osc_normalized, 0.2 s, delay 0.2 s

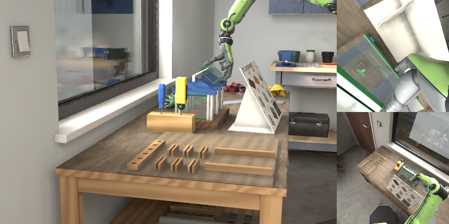R 564 -416 220, 73 -11 -68, -55 51 -67, 88, tips 14 -7 124, 23 99 126, 6 92 126, -10 43 56. Base. Camera 1686 1387 451, -43 -88 -19, -90 44 0

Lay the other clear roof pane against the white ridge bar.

[-0.003, 0.003, -0.012, -0.008, -0.011, 0.000, -0.51, 0.000, 0.000, 0.000, 0.000, 0.000, 0.000, 0.000, 0.000, 0.000, 0.000, 0.000, 0.000, 0.000, 0.000, 0.000]
